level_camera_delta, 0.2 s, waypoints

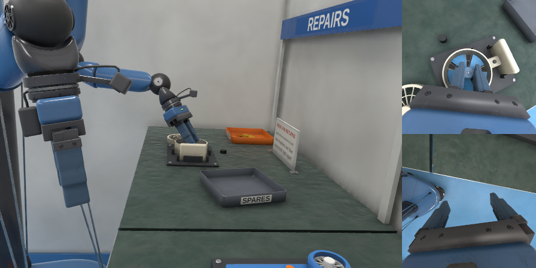R -168 188 425, 17 98 -5, 45 -12 -89, 94. L -12 284 1070, 55 79 -27, -44 0 -90, 23. Base. Camera 335, 2 24 97, 100 -7 0

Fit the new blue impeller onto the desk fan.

R500500500 L500501500500500501515 B500500500
